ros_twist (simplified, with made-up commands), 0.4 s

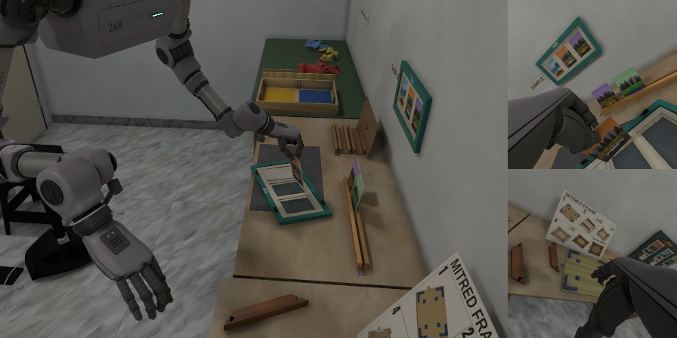R 311 -309 272, 0 0 -100, 100 0 0, 96, tips 15 -12 123, 26 105 124, 5 106 125, -16 106 122, -40 102 103. L 241 466 139, 19 20 -96, -71 -64 -28, 0, tips 15 -39 124, 21 -54 125, 5 -52 125, -12 -43 56, -28 -40 51. Base. Camera 758 -657 849, -44 73 -53, 86 52 0

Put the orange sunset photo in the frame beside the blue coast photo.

right_twist: {linear: {x: 0.000, y: 0.000, z: 0.000}, angular: {x: 0.00, y: 0.00, z: 0.00}}
right_gripper: {position: 0.096}
right_thumb: {thumb_x: 0.000, thumb_y: 0.000, thumb_z: 0.000}
right_index: {index_x: 0.000, index_y: 0.000, index_z: 0.000}
right_middle: {middle_x: 0.000, middle_y: 0.000, middle_z: 0.000}
right_ring: {ring_x: 0.000, ring_y: 0.000, ring_z: 0.000}
right_little: {little_x: 0.000, little_y: 0.000, little_z: 0.000}
left_twist: {linear: {x: 0.000, y: 0.001, z: -0.005}, angular: {x: 0.00, y: 0.00, z: 0.00}}
left_gripper: {position: 0.000}
left_thumb: {thumb_x: 0.000, thumb_y: 0.000, thumb_z: 0.000}
left_index: {index_x: 0.000, index_y: 0.000, index_z: 0.000}
left_middle: {middle_x: 0.000, middle_y: 0.000, middle_z: 0.000}
left_ring: {ring_x: 0.000, ring_y: 0.000, ring_z: 0.000}
left_little: {little_x: 0.000, little_y: 0.000, little_z: 0.000}
cmd_vel: {linear: {x: 0.000, y: 0.000}, angular: {z: 0.000}}
